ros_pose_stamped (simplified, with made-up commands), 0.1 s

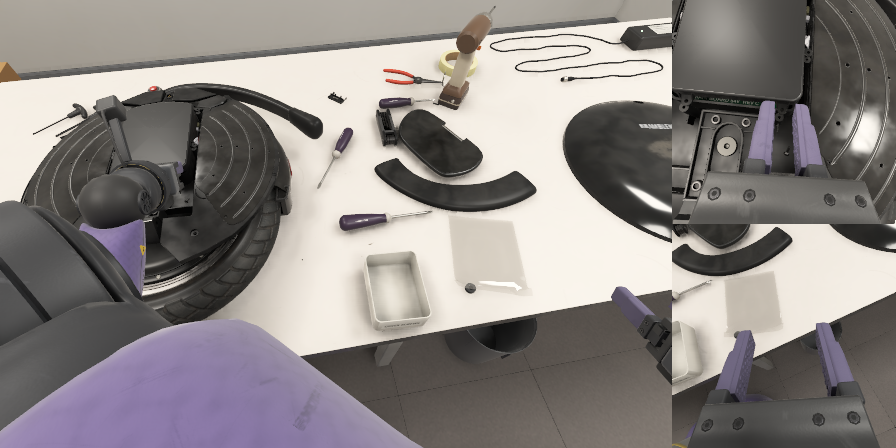R 393 -166 216, 77 36 -53, 42 -91 0, 50. L 235 468 170, 59 57 -58, 70 -72 -1, 15. Camera 90 41 570, 45 32 -84, 58 -82 0
right_pose: {position: {x: 0.3930, y: -0.1659, z: 0.2156}, orientation: {x: -0.853, y: -0.188, z: -0.474, w: 0.106}}
right_gripper: {position: 0.0499}
left_pose: {position: {x: 0.2352, y: 0.4677, z: 0.1700}, orientation: {x: -0.823, y: -0.332, z: -0.426, w: 0.175}}
left_gripper: {position: 0.0148}

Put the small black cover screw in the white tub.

right_pose: {position: {x: 0.3930, y: -0.1658, z: 0.2156}, orientation: {x: -0.853, y: -0.188, z: -0.474, w: 0.106}}
left_pose: {position: {x: 0.2404, y: 0.4710, z: 0.1622}, orientation: {x: -0.823, y: -0.332, z: -0.426, w: 0.175}}
